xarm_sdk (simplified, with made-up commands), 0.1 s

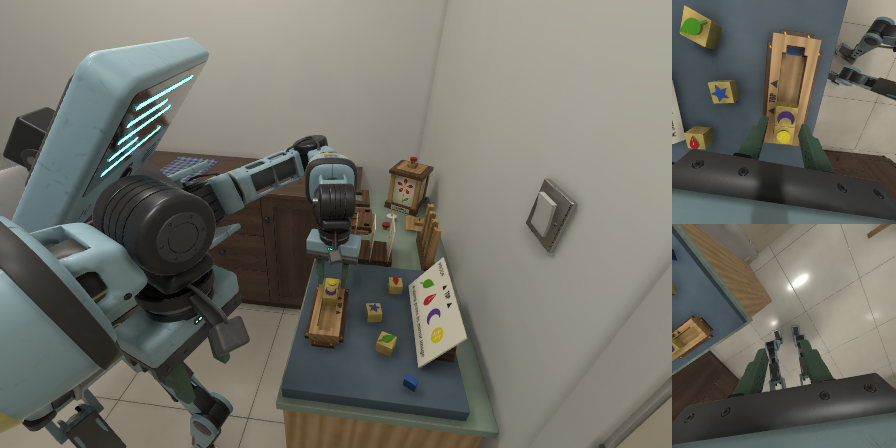R 404 -59 261, 0 0 -100, 0 -100 0, 46. L 400 305 113, 0 -1 -100, -97 -24 0, 43. Base. Camera 632 -199 617, -35 77 -53, 90 44 4
right.set_servo_cartesian([403.8, -58.8, 261.2, -179.9, -0.2, 0.0])
right.set_gripper_position(355)
left.set_servo_cartesian([400.3, 304.7, 112.7, -179.9, -0.3, -76.0])
left.set_gripper_position(333)
base.move(0.0, 0.0, 0.0)

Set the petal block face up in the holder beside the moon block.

right.set_servo_cartesian([404.1, -58.7, 260.5, -179.9, -0.2, 0.0])
left.set_servo_cartesian([408.8, 313.9, 114.2, -179.9, -0.3, -94.5])
